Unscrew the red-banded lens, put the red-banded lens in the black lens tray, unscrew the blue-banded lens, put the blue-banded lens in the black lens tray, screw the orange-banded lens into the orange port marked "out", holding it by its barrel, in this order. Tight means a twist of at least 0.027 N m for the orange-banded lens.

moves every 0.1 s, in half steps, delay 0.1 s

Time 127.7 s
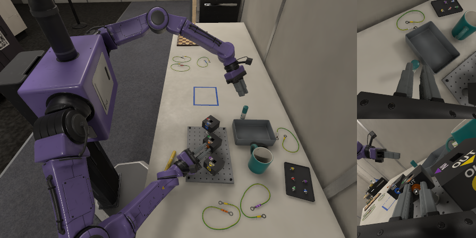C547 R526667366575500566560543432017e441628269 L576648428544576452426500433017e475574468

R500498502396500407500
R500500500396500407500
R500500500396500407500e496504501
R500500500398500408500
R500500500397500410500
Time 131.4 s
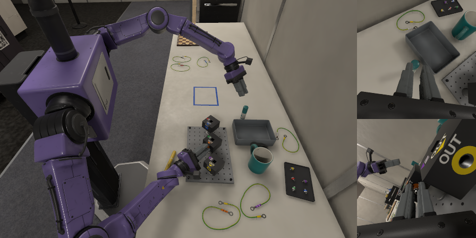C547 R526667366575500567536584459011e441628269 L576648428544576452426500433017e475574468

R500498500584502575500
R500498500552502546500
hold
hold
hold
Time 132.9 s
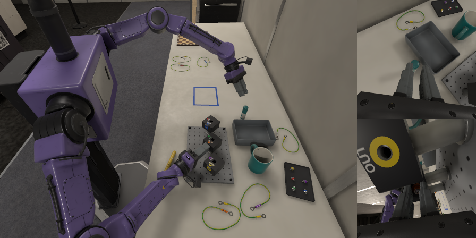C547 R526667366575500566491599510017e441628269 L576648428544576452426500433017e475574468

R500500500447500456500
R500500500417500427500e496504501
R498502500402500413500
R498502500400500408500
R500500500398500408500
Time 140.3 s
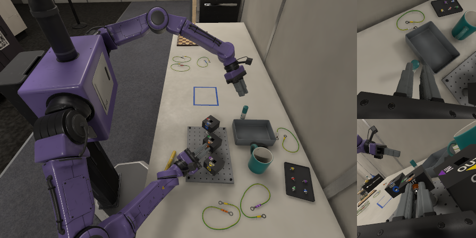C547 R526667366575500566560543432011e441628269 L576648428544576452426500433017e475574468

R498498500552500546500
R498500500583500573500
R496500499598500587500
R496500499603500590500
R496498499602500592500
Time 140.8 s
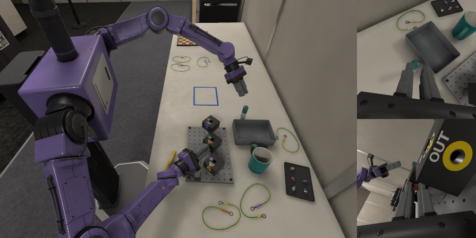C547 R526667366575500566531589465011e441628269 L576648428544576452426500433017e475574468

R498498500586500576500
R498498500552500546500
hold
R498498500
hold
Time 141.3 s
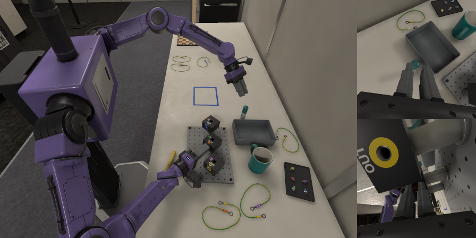C547 R526667366575500566491599510011e442627269 L576648428544576452426500433017e475574468

hold
R498498500500500500525
hold
hold
hold
R498500500
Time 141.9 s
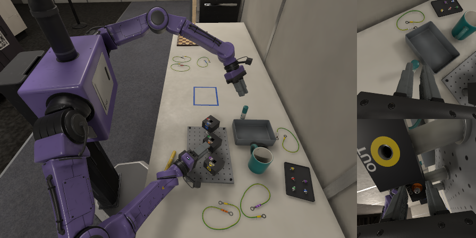C547 R525667365575500566491599510036e441627268 L576648428544576452426500433017e475574468

R495500495
R486500488e487492493
R475500477e481482485
R460482461
R446452443496498499500
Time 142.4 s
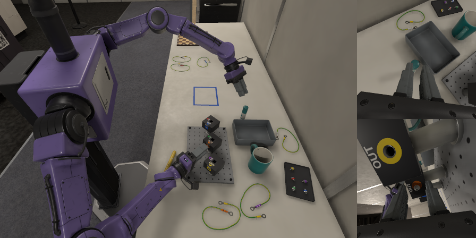C547 R523667363575501566490599510036e440626267 L576648428544576452426500433017e475574468

R443422440
R446398451
R458398469502500499500
R472418487
R486446497504502499500
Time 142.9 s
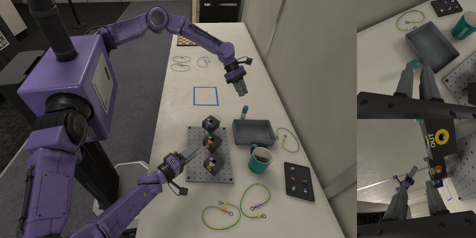C547 R511649352574502567490599508036e435602258 L576648428544576452426500433017e475574468

hold
R498490500502500499500
hold
hold
hold
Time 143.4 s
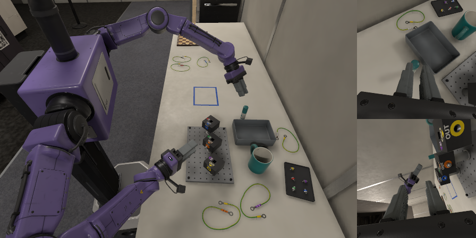C547 R510645352575500566491599510036e435596257 L576648428544576452426500433017e475574468

hold
hold
hold
hold
hold
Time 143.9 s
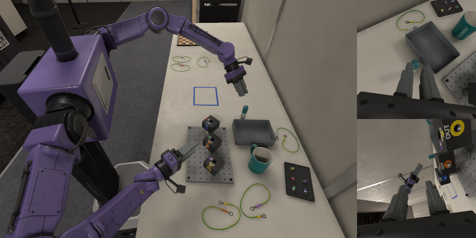C547 R510645352575500567491599510036e435596257 L576648428544576452426500433017e475574468

hold
hold
hold
hold
hold
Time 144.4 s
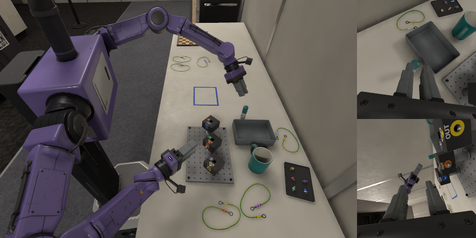C547 R510645352575500567491599510036e435596257 L576648428544576452426500433017e475574468

done
